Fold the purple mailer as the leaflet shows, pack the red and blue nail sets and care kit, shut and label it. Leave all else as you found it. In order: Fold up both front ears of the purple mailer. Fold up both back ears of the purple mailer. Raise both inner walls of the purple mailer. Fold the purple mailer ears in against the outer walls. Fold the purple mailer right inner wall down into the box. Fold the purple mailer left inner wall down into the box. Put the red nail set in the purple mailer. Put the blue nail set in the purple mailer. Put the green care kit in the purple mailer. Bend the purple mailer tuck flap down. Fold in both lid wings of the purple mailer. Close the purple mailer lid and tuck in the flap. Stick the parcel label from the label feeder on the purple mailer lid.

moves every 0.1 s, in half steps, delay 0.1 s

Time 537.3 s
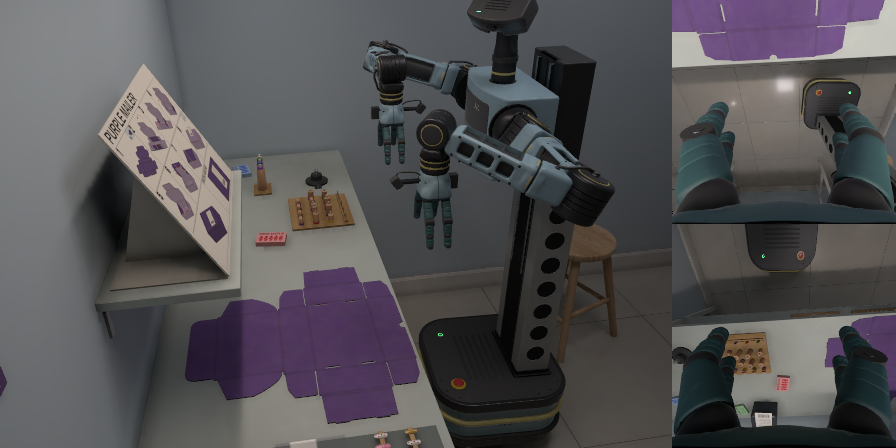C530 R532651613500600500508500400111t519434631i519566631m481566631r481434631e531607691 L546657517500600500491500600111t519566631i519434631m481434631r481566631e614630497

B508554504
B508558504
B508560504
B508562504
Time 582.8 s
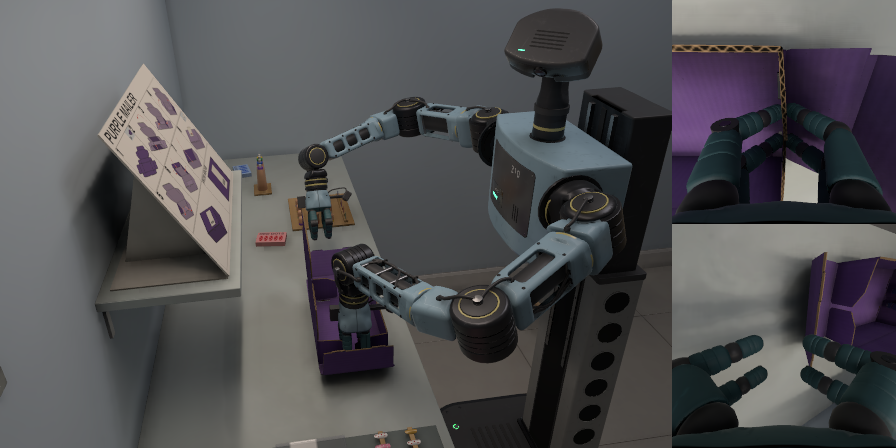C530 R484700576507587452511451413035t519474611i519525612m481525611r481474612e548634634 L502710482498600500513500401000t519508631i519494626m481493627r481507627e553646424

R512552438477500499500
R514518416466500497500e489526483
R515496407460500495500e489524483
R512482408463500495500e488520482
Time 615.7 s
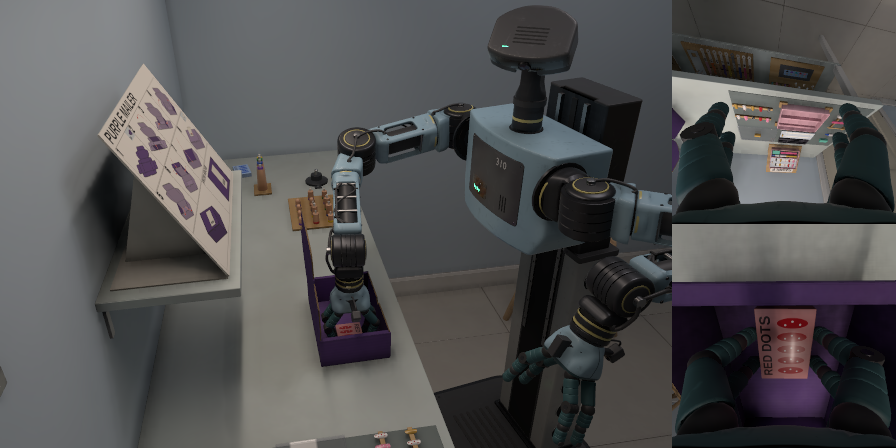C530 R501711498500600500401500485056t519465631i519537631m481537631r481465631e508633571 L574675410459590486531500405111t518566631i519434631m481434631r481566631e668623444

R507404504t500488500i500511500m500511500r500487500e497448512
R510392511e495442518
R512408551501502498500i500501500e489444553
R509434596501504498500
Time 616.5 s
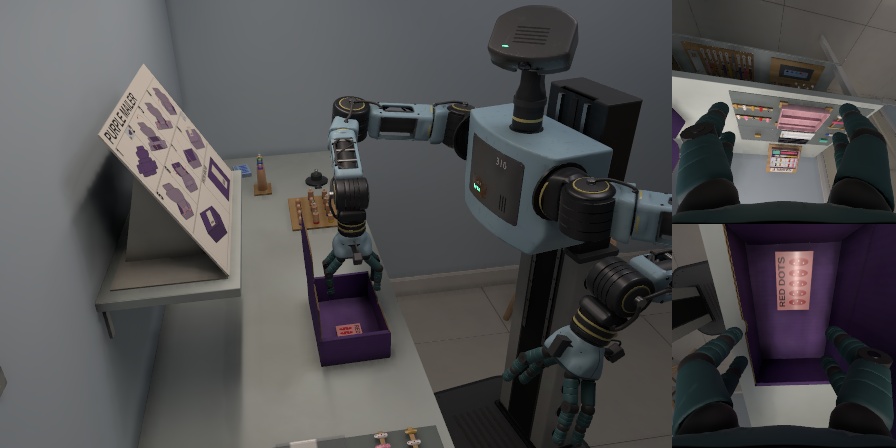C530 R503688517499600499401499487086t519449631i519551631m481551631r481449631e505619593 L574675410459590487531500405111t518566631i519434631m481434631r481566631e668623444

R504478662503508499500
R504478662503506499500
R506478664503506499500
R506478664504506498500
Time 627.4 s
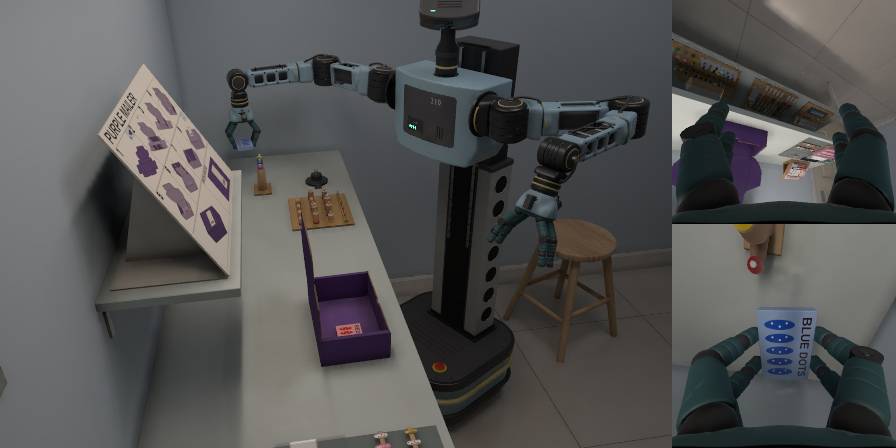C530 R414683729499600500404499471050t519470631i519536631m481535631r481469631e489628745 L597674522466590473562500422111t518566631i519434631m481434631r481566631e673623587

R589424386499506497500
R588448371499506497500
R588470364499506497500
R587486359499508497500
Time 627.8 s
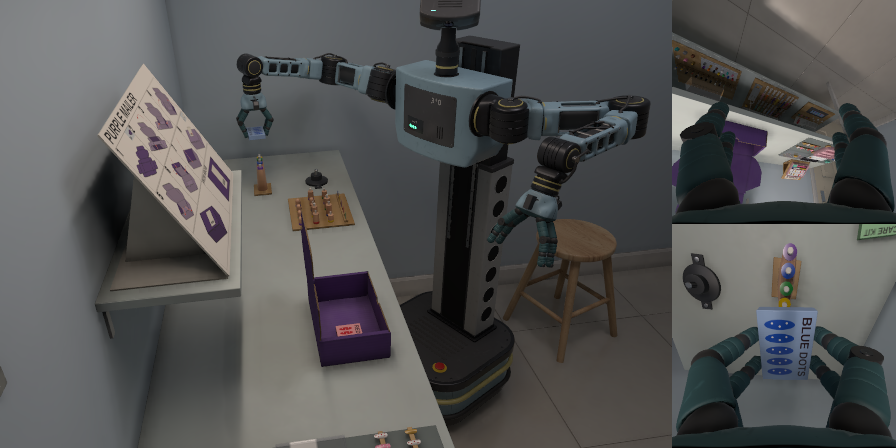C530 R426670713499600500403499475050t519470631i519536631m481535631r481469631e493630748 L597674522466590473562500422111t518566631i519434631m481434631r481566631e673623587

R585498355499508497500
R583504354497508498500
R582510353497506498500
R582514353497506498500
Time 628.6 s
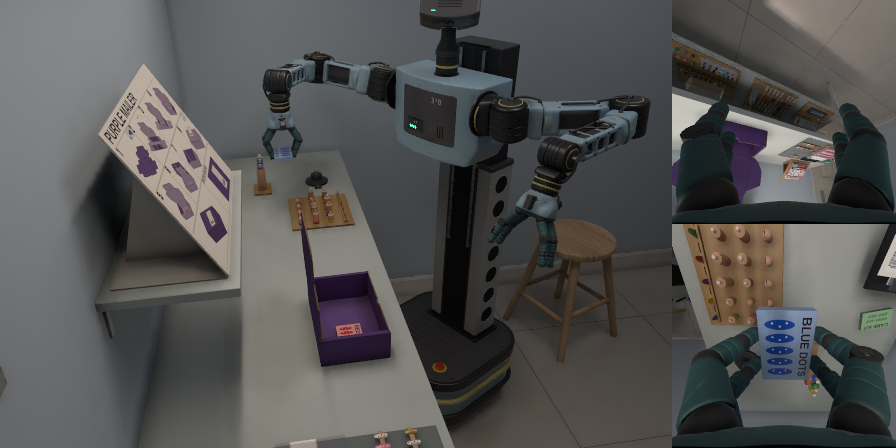C530 R455670661499600501401499484050t519470631i519536631m481535631r481469631e478623733 L597674522466590473562500422111t518566631i519434631m481434631r481566631e673623587

R578532355497506498500
R579532353497506498500e451482363
R579532353497508498500e463484352
R579532353498508499500e475490348
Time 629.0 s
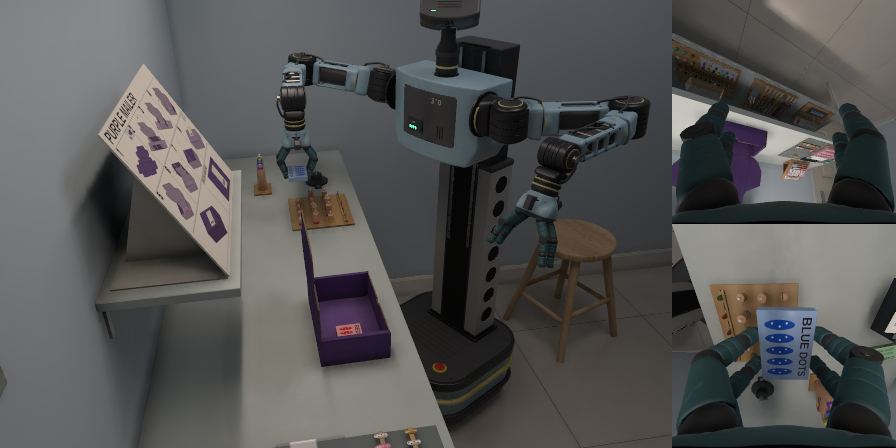C530 R467676637499600501401500487050t519470631i519536631m481535631r481469631e467619713 L597675522466590473562500422111t518566631i519434631m481434631r481566631e673623587

R566526381e489496371
R544516426
R521506468496502499500
hold
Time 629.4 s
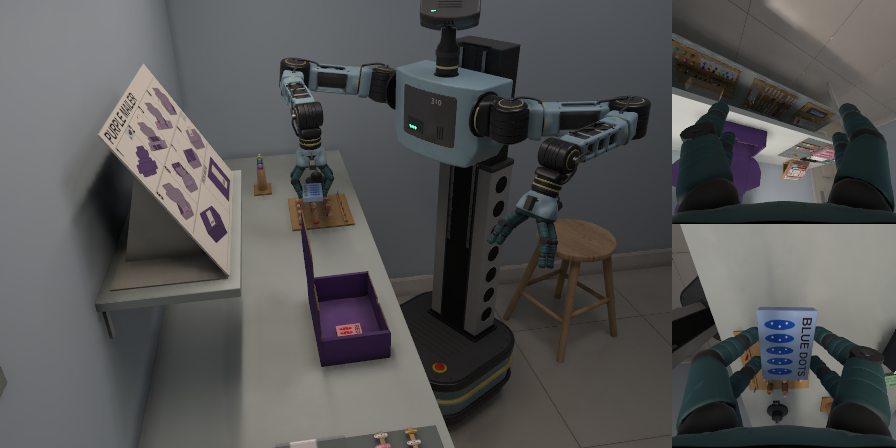C530 R477680617500600502400500491050t519470631i519536631m481535631r481469631e464618690 L597675521466590473562500422111t518566631i519434631m481434631r481566631e673623587

hold
R501500503
hold
hold
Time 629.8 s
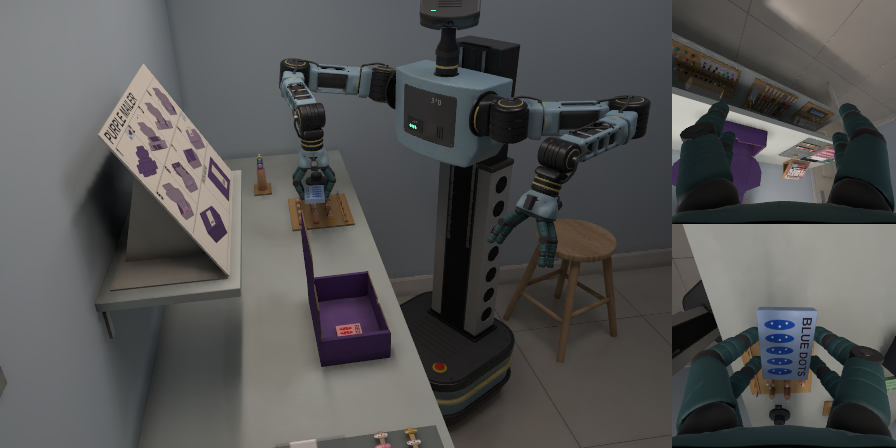C530 R479680615500600500400500492050t519470631i519536631m481535631r481469631e464618689 L597675522466590473562500422111t518566631i519434631m481434631r481566631e673623587

R499500504
R498500506
hold
hold
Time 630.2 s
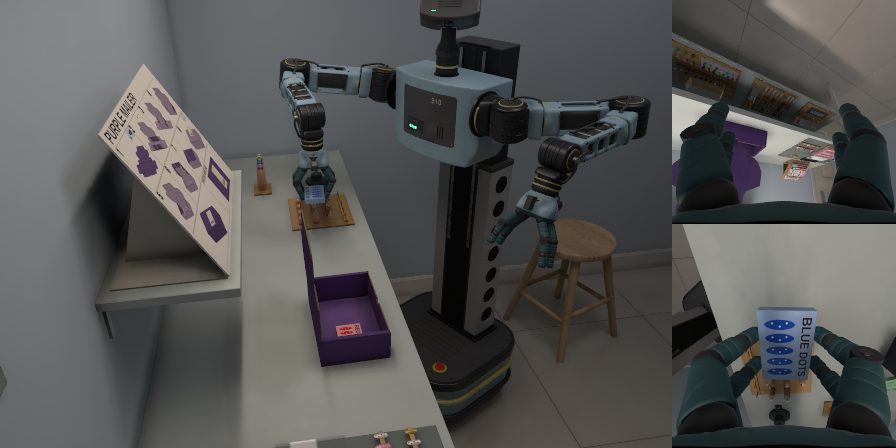C530 R479680615500600500400500492050t519470631i519536631m481535631r481469631e464618690 L597675521466590473562500422111t518566631i519434631m481434631r481566631e673623587

hold
B501501500
B506507502
B514517505
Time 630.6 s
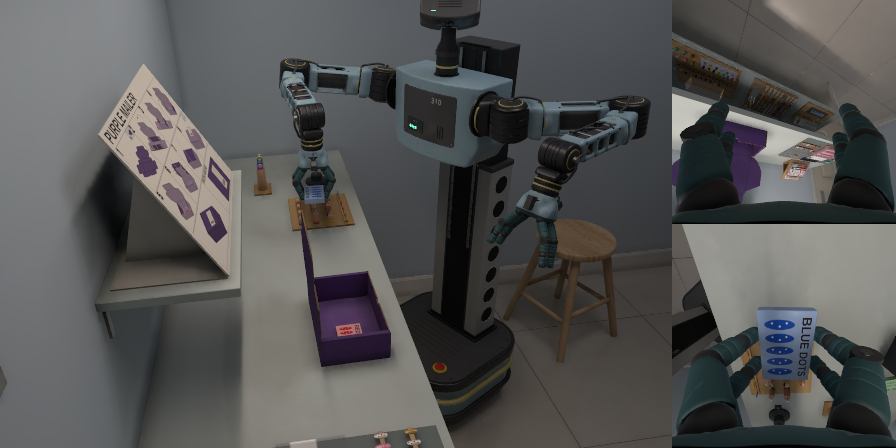C530 R479680615500600499400500491050t519470631i519536631m481535631r481469631e464618690 L597674521466590473562500422111t518566631i519434631m481434631r481566631e673623587

B524529509
B531538511
B536543512
B536544513
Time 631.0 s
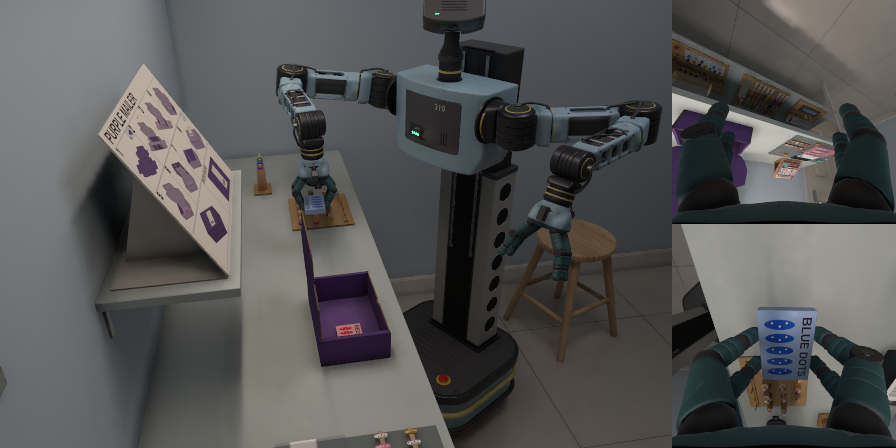C530 R479680595500600499401500489050t519470631i519536631m481535631r481469631e463618673 L600674505467590472564500423111t518566631i519434631m481434631r481566631e674623575

B533540512
B526532509
B517520506
B507508503
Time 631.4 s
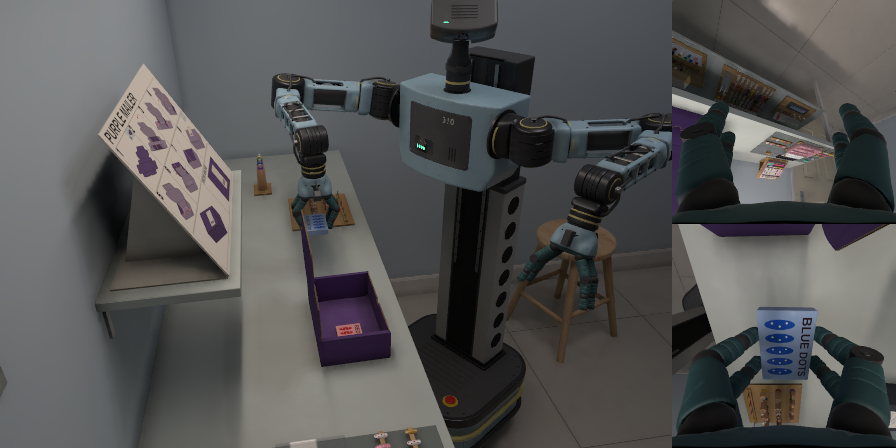C530 R481681570500600500401500486050t519470631i519536631m481535631r481469631e462618647 L605675484468590471567500425111t518566631i519434631m481434631r481566631e677623556

hold
hold
hold
hold
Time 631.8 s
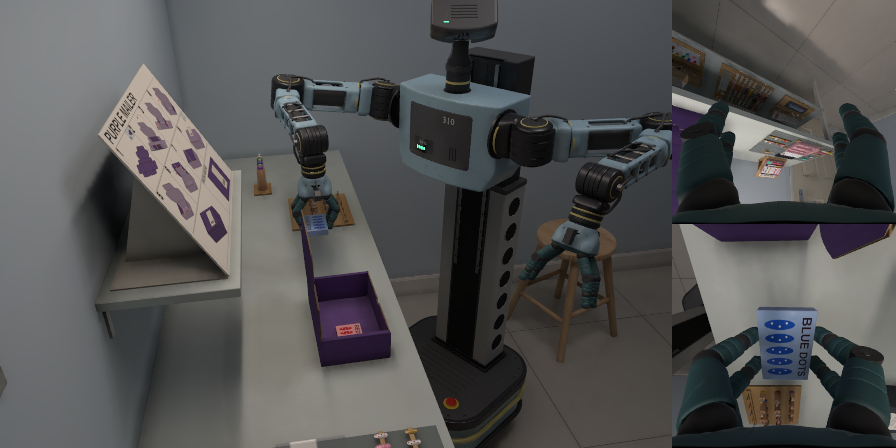C530 R481680571500600499401500485050t519470631i519536631m481535631r481469631e462618644 L605674485468590470567499426111t518566631i519434631m481434631r481566631e677623554

hold
hold
R501498506
hold
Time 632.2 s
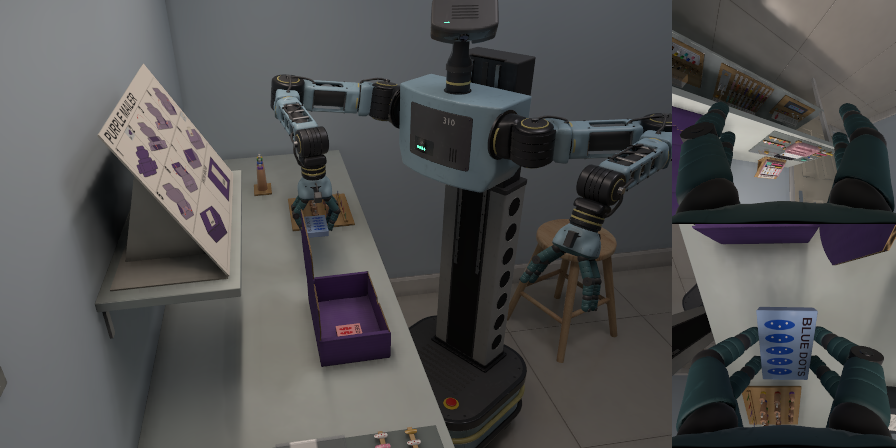C530 R481680569500600500401500485050t519470631i519536631m481535631r481469631e462618643 L605675483468590471567500426111t518566631i519434631m481434631r481566631e677623554

hold
hold
R542506475
R581512445
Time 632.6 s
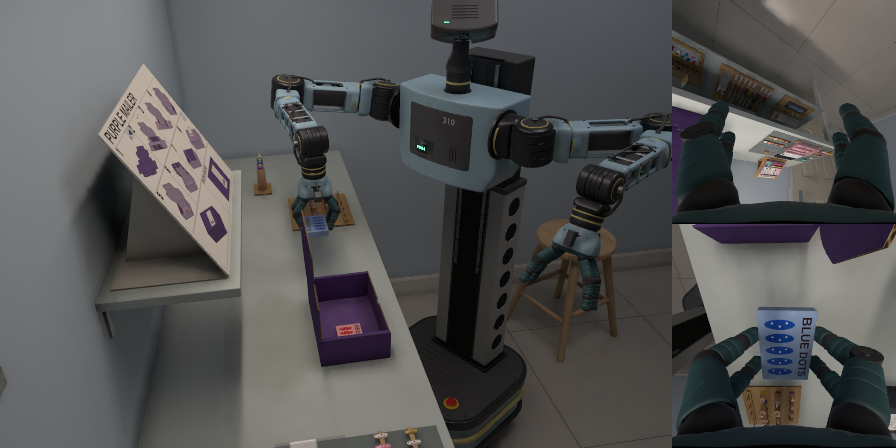C530 R481680569500600500401500485050t519470631i519536631m481535631r481469631e462618643 L605675483468590471567500426111t518566631i519434631m481434631r481566631e677623554

R595516409
R582516382e540504369
R557520365
R536522356
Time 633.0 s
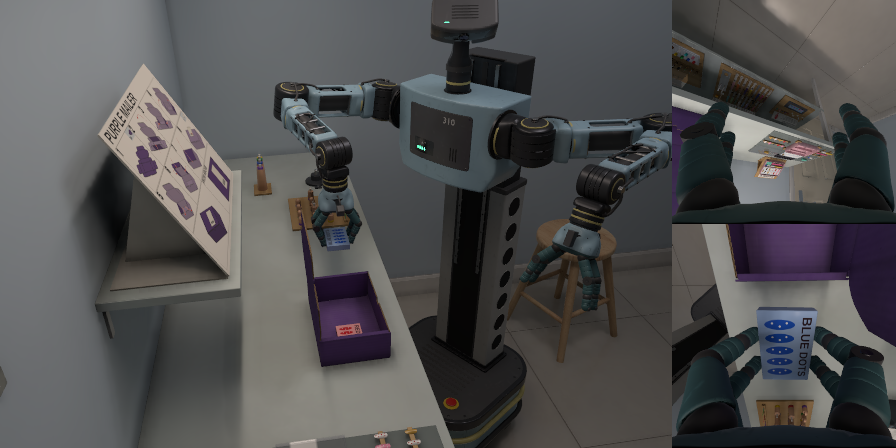C530 R495683554500600501401500485050t519470631i519536631m481535631r481469631e466619627 L605675483468590471567500426111t518566631i519434631m481434631r481566631e677623554

R521528354498498499500
R511534359
R502552391
R494568429
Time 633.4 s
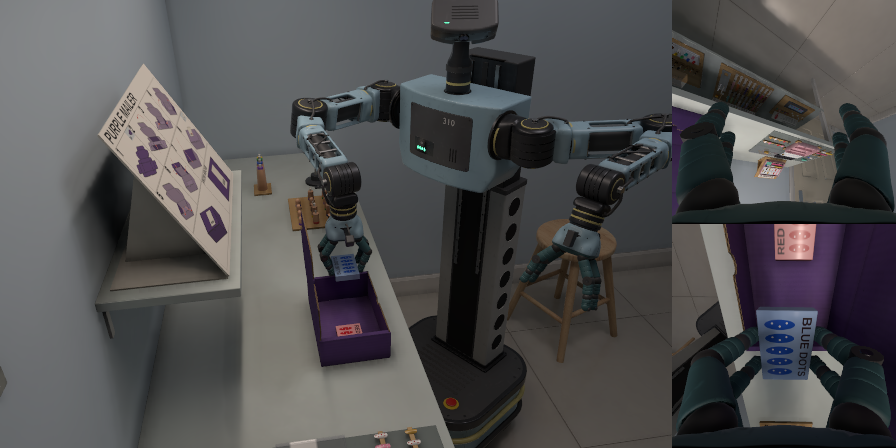C530 R499688532501600502401501485050t519470631i519536631m481535631r481469631e478623604 L605675483468590471567500426111t518566631i519434631m481434631r481566631e677623554

R490580465e536540471
R487586487
R491584496
R492578502
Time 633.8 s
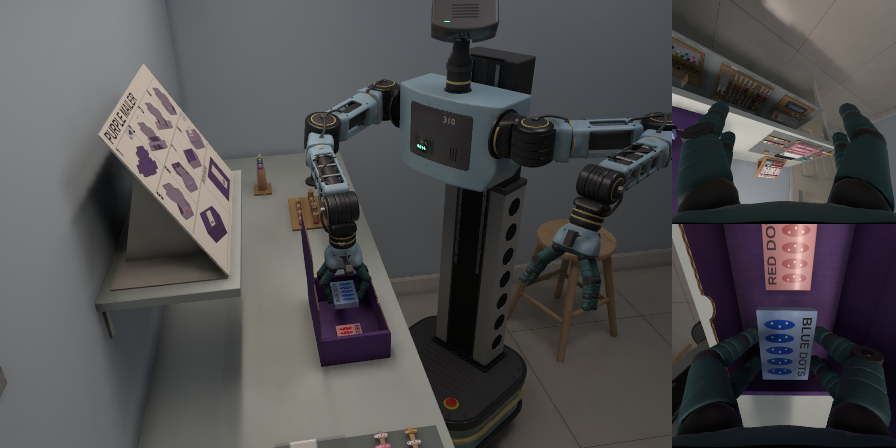C530 R498702522501600501401501484050t519470631i519536631m481535631r481469631e487631596 L605675484468590471567500426111t518566631i519434631m481434631r481566631e677622554

R496560502
R498544503
R499524502
hold
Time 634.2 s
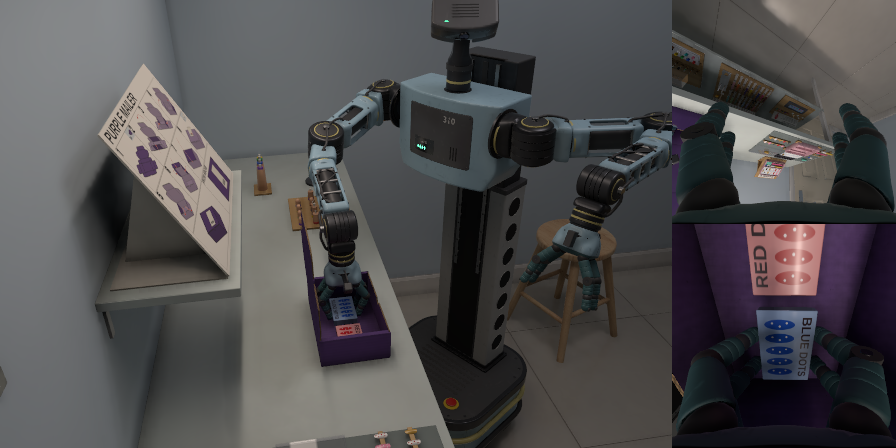C530 R497712522500600500401500484050t519470631i519536631m481535631r481469631e489637596 L605675483468590471567500426111t518566631i519434631m481434631r481566631e677622554

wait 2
Rt500505499i500492499m500491499r500508499
R501496503t500501500i500501500m500500501r500501500
R501484503t500498500i500502500m500502500r500498500
R501466503t500496500i500504500m500504500r500496500
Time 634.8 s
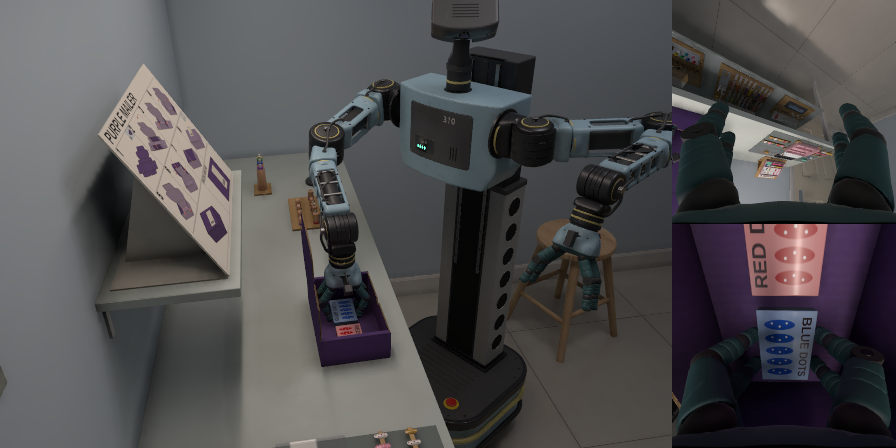C530 R497713522500600500401500484051t519469631i519536631m481535631r481468631e489638595 L605675483468590471567500426111t518566631i519434631m481434631r481566631e677622554

R504438505t500488500i500509500m500509499r500489500
R506414506t500487500i500509500m500509500r500489500e484450506
R508394513500494500500t500492500i500504500m500504500r500492500
R509388527502488501500i500499500r500497500
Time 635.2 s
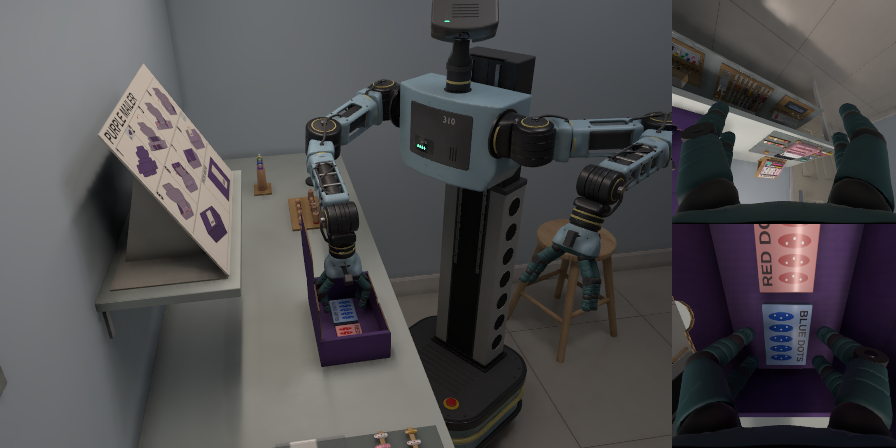C530 R497704522500600500401500484068t519459631i519544631m481543631r481460631e487633597 L605675483468590471567500426111t518566631i519434631m481434631r481566631e677622554

R502412573502476501500
R492442622503468502500
R481470657503466502500e409466622
R476482673503466502500e418474633
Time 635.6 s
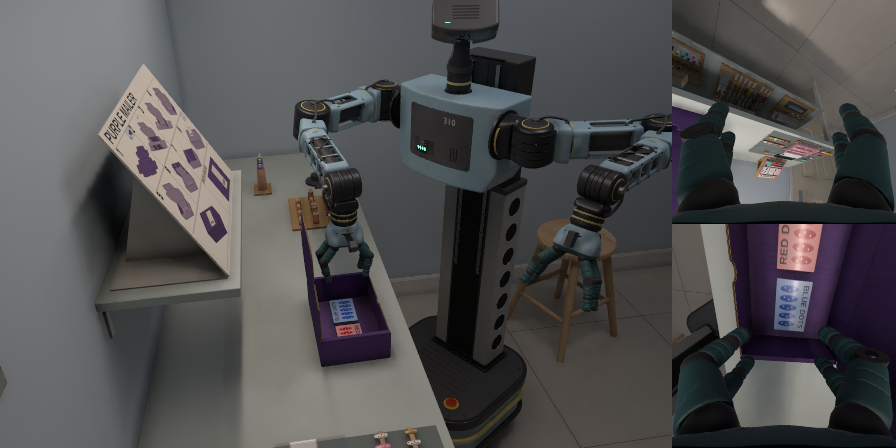C530 R498689531499600500404499473071t519456631i519543631m481544631r481457631e478624605 L605675483468590471567500426111t518566631i519434631m481434631r481566631e677623554

R472484675503464502500e431476646
R469484673504462501500e446480653
R457482668506460502500
R442482663506458502500
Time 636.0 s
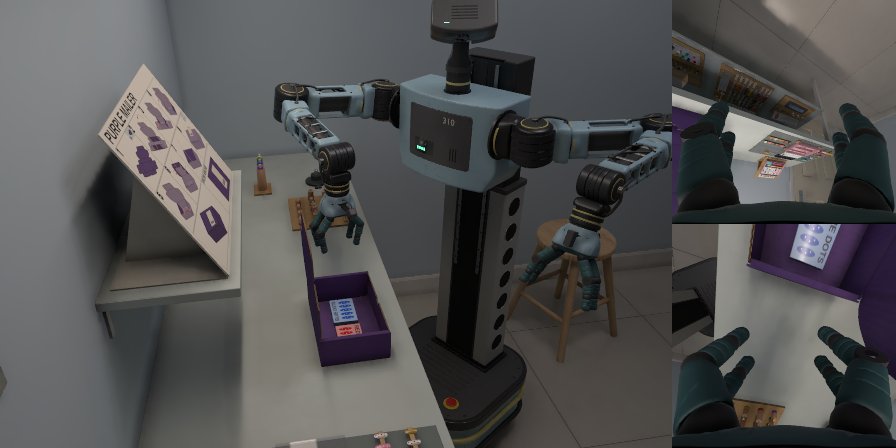C530 R493686560497600499411497454070t519456631i519543631m481544631r481457631e465619630 L605675484468590471567500426111t518566631i519434631m481434631r481566631e677623554

R428484658505458503500
R418486655505458503500
R414490654505458503500
R411492652506456502500
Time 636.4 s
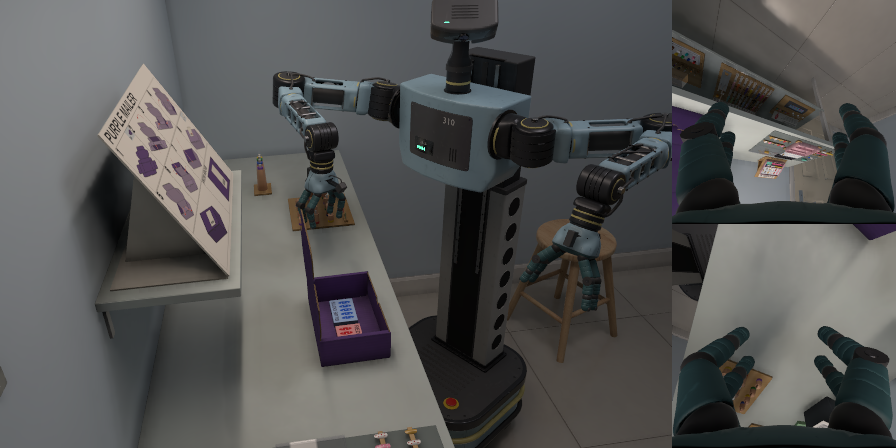C530 R482683587495600500425496434070t519456631i519543631m481544631r481457631e463620659 L605675484468590471567500426111t518566631i519434631m481434631r481566631e677623554

R406496649506456502500
R402496644505456503500
R396496642506456506500
R392498637506456506500
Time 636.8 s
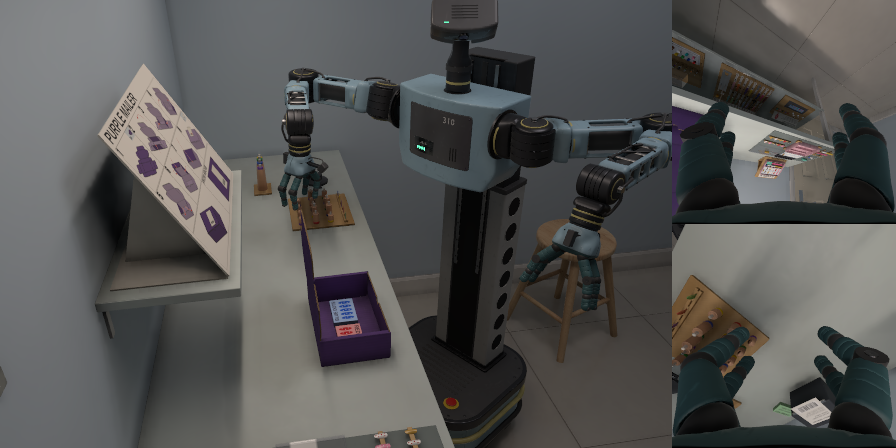C530 R466681611494600499445496417070t519456631i519543631m481544631r481457631e473625688 L605675484468590471567500426111t518566631i519434631m481434631r481566631e677623553

R385502633507456504500
R380506629505454503500e559524553 Le502500501
R376510624505454503500
R370516618504454505500
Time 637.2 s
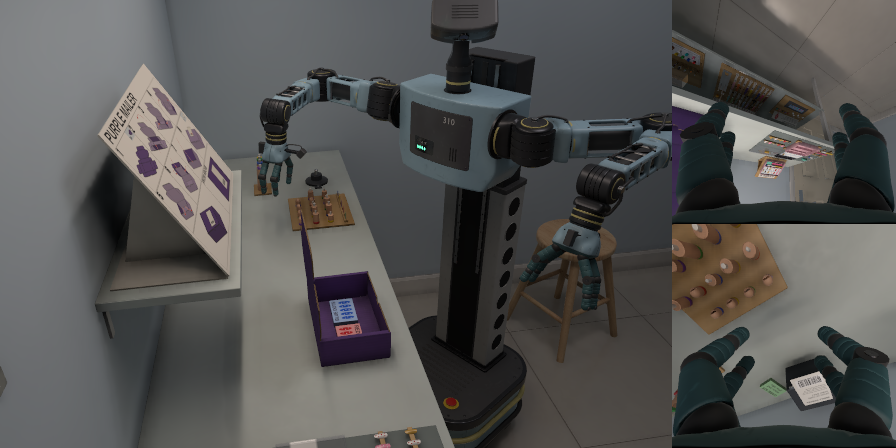C530 R448681633492600499468497405070t519456631i519543631m481544631r481457631e486629702 L605674484468590471567500426111t518566631i519434631m481434631r481566631e677623554

R365524608504454505500
R358532596504454505500
R353544579504452505500
R351556563505452508500
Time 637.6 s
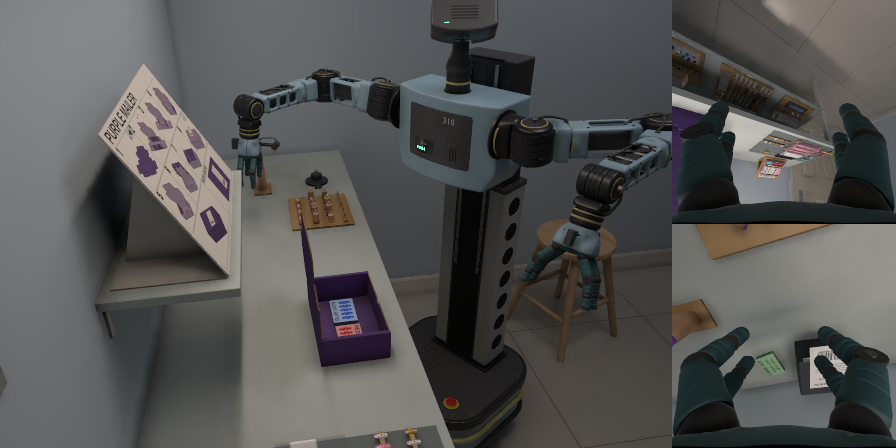C530 R425685652491600498495497400070t519456631i519543631m481544631r481457631e487630703 L605674484468590471567500426111t518566631i519434631m481434631r481566631e677623554

R359564544505454508500
R373564530505460508500
R405552517503470507500e441496426
R439534510503482507500e461498446
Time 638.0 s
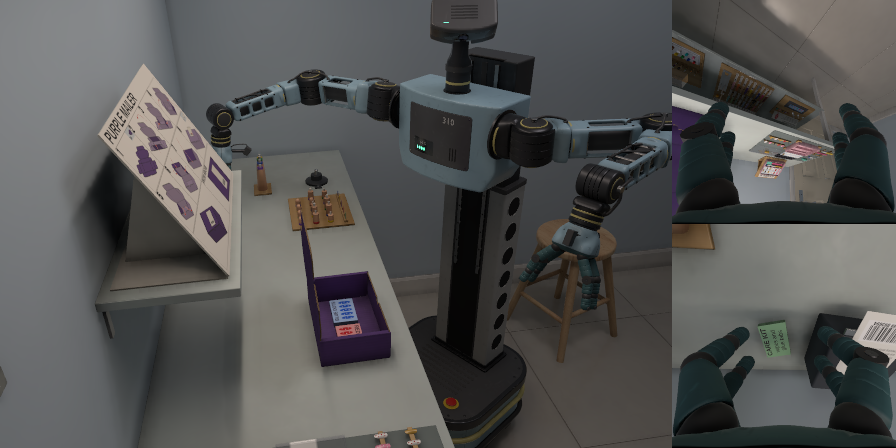C530 R401695660491599496522498402070t519456631i519543631m481544631r481457631e476628692 L605674484468590471567500426111t518566631i519434631m481434631r481566631e677623554

R470516506e480498472
R488506504502496504500e493498488
hold
hold
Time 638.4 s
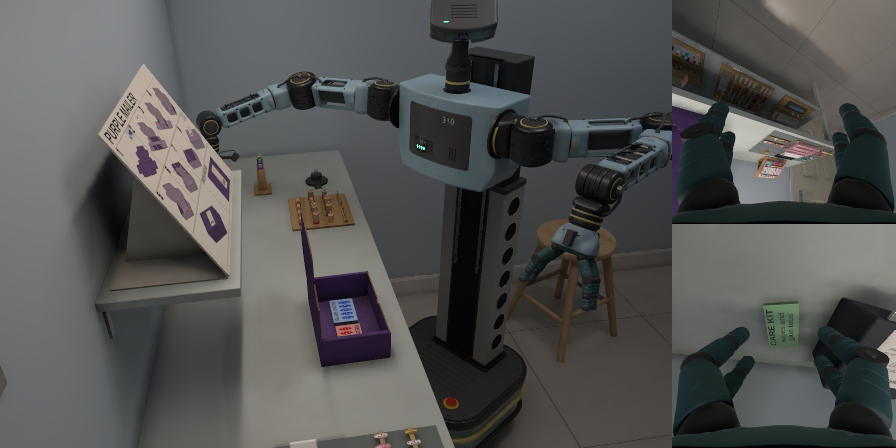C530 R393699661489599496529500404070t519456631i519543631m481544631r481457631e471628685 L605675484468590471567500426111t518566631i519434631m481434631r481566631e677623553

hold
R496530502500494500500t500506500i500495500m500495500r500505500
R492556505500490500500
R491564503500490500500i500495500m500495500
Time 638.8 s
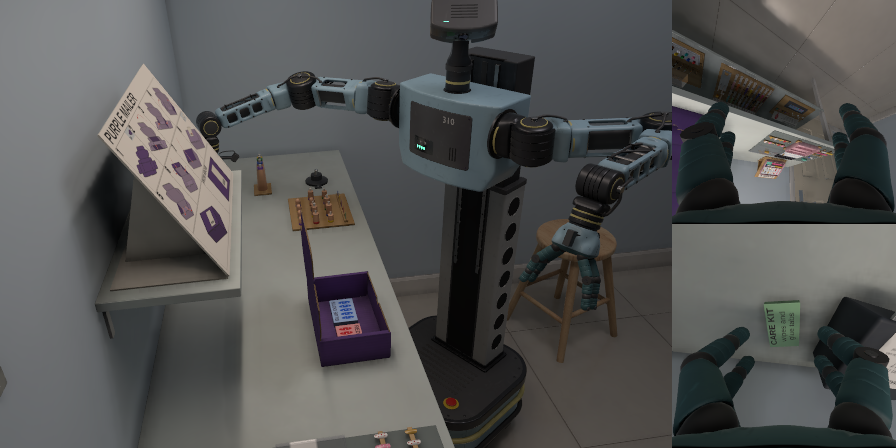C530 R393700661488599496530500405070t519456631i519543631m481544631r481457631e471628684 L605674484468590471567500426111t518566631i519434631m481434631r481566631e677623553

R493552500t500505500i500495500m500495500r500505500
R496540499t500505500i500495500m500495500r500505500
R498532499t500505500i500495500m500495500r500505500
R500522500t500505500i500495500m500495500r500505500
